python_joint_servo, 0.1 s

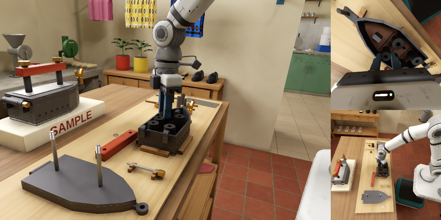R joints -4 28 110 0 41 -57, 555 36 904, 1 0 -100, -88 48 -1, 28. Torso joints 472. Camera 175 529 1139, 57 -75 -34, -78 -62 5
arm.servo_j([-0.072, 0.485, 1.928, -0.001, 0.719, -0.995])
arm.gripper.move(0.028)
torso.move(0.472)

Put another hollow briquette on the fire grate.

arm.servo_j([-0.074, 0.484, 1.930, -0.001, 0.718, -0.994])
arm.gripper.move(0.043)
